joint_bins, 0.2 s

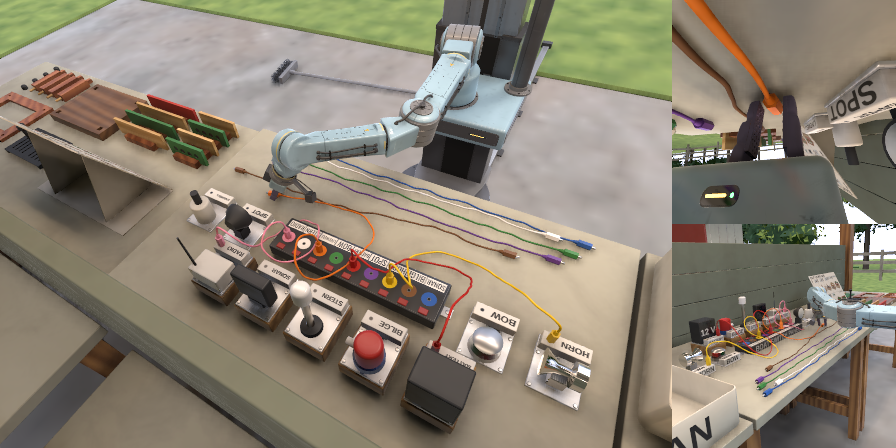R joints -10 91 -99 56 -72 -87 -125, 741 -260 18, 12 -44 -89, 96 27 0, 24. Torso joints 448. Camera 1246 317 768, -51 -38 -77, -51 86 -9

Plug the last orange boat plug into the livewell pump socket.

129 129 129 127 128 129 128 83 128
